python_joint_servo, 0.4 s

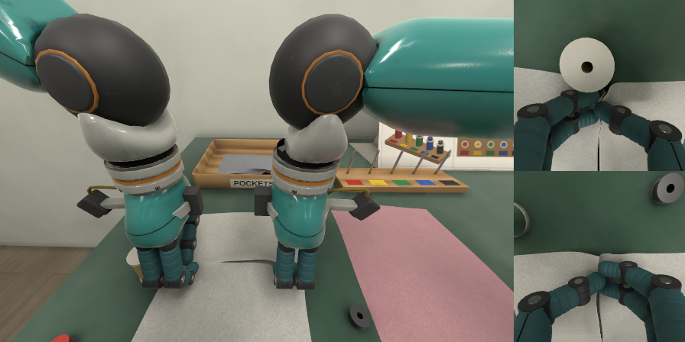R joints 67 33 -71 111 65 -91 -94, 340 -29 14, 0 1 -100, -100 -4 0, 0, tips 0 -2 137, 12 7 141, -12 6 141. L joints 92 49 -104 121 -104 60 96, 333 115 15, 0 -1 -100, 100 4 0, 0, tips 0 3 137, 12 -8 142, -12 -7 141. Torso joints 482. Base. Head 3 32. Camera 198 5 259, 85 5 -53, 5 -100 0
right.servo_j([1.175, 0.571, -1.241, 1.935, 1.143, -1.582, -1.635])
right.gripper.move(0.000)
right.move_thumb(0.000, -0.002, 0.137)
right.move_index(0.012, 0.007, 0.141)
right.move_middle(-0.012, 0.006, 0.141)
left.servo_j([1.612, 0.856, -1.819, 2.108, -1.813, 1.052, 1.673])
left.gripper.move(0.000)
left.move_thumb(0.000, 0.003, 0.137)
left.move_index(0.012, -0.008, 0.142)
left.move_middle(-0.012, -0.007, 0.141)
torso.move(0.482)
base.move(0.000, 0.000, 0.000)
head.move(0.054, 0.560)

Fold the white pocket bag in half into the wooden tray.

right.servo_j([1.176, 0.571, -1.239, 1.934, 1.145, -1.582, -1.636])
right.gripper.move(0.005)
right.move_thumb(0.000, -0.011, 0.143)
right.move_index(0.012, 0.011, 0.145)
right.move_middle(-0.012, 0.011, 0.145)
left.servo_j([1.611, 0.856, -1.819, 2.105, -1.812, 1.051, 1.671])
left.gripper.move(0.005)
left.move_thumb(0.000, 0.011, 0.143)
left.move_index(0.012, -0.011, 0.145)
left.move_middle(-0.012, -0.012, 0.145)
